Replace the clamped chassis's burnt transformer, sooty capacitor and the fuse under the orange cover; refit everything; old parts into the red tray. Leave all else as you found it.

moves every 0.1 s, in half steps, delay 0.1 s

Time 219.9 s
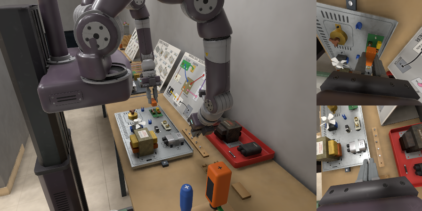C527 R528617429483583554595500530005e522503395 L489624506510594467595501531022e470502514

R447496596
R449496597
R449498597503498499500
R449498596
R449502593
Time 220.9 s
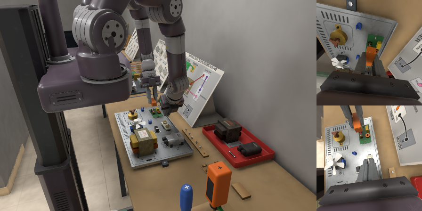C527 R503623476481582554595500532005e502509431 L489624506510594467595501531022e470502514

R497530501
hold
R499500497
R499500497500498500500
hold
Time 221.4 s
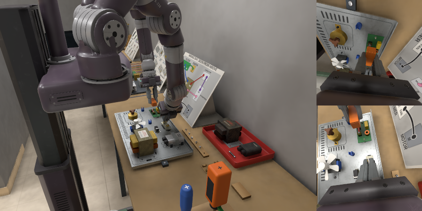C527 R503630478482582554595500532005e501516432 L489624506510594467595501531022e470502514

hold
R500506500
R500514500
R499518497
R499514497
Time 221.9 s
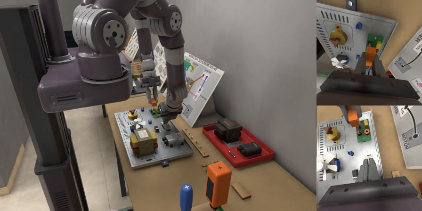C527 R503632478481582554594500533005e502518433 L489624506510594467595501531022e470502514

R499512497
R499510497
hold
hold
R498502499
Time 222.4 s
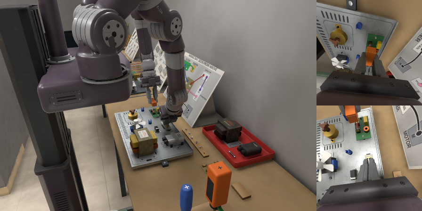C527 R503635478481582555594500533005e502521433 L489624506510594467595501531022e470502514

R498500499498500499513
hold
hold
hold
R499494497
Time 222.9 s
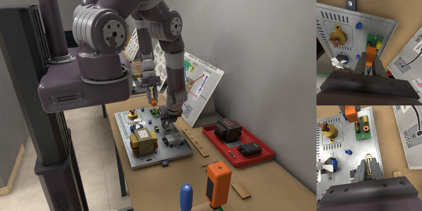C527 R503635478481582554594500533018e502521433 L489624506510594467595501531022e470502514

R502482492497496496500
R506470483495488493500
R514472467487470485500
R522482451481452475500
R525486443479442474500
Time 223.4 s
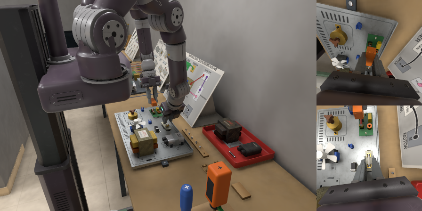C527 R505630473481587545588494548018e503514432 L489624506510594467595501531022e470502514

R526486441477436478500
R527486440476432480500
R527486440477432484500
R528486438478430490500
R528484438478430494500
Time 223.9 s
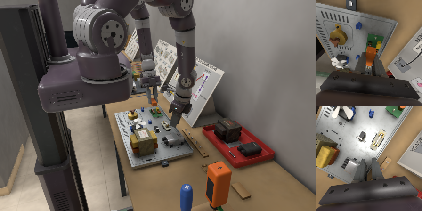C527 R513626457480597514542495591018e510504435 L489624506510594467595501531022e470502514

R525484439477430498500
R525486439479430499500
R531488446491430496500
R535488455504430491500 L501498494
R537490465515432487500 L510500476
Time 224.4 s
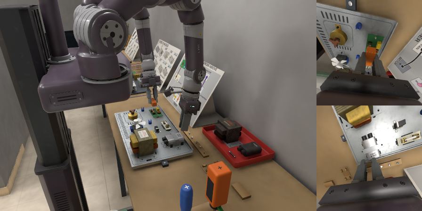C527 R521622442484598489477507597018e517499437 L489624506510594467595501531022e470502514

R534494470520434485500 L519502456
R530496475518432486500 L530504434
R526496479512428488500 L537504418
R519498483508428493500 L541504411
R513498486504428497500e509500482 L540506413e513506464
